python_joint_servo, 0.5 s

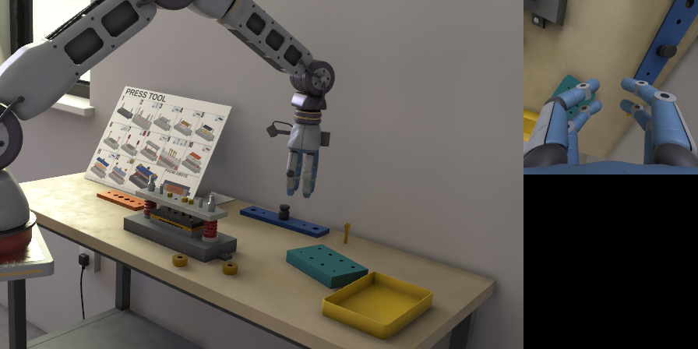R joints 0 44 79 0 57 -49, 945 -4 933, 0 0 -100, 66 75 0, 30, tips 19 -23 146, 18 23 147, -18 22 147, -18 -22 146. Torso joints 395. Camera 214 -1160 1308, 46 85 -25, 89 -46 8
arm.servo_j([0.007, 0.759, 1.384, 0.001, 1.003, -0.862])
arm.gripper.move(0.030)
arm.move_thumb(0.019, -0.023, 0.146)
arm.move_index(0.018, 0.023, 0.147)
arm.move_middle(-0.018, 0.022, 0.147)
arm.move_ring(-0.018, -0.022, 0.146)
torso.move(0.395)

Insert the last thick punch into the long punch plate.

arm.servo_j([0.036, 1.066, 0.892, -0.004, 1.181, -1.066])
arm.move_index(0.018, 0.023, 0.146)
arm.move_middle(-0.018, 0.022, 0.146)
